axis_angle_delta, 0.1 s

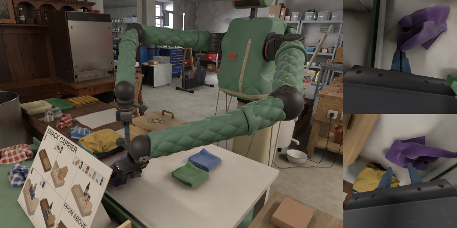R 869 -63 158, 0 0 -100, 45 90 0, 41. L 986 117 83, 6 -57 -82, -100 -3 -5, 3. Camera 1325 798 616, -60 -72 -35, -77 63 2

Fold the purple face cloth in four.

right position: 0.0 0.0 0.0
left position: 1.1 -1.5 1.6; rotation: 0.05 -0.81 0.59 3.4; gripper: 0.3
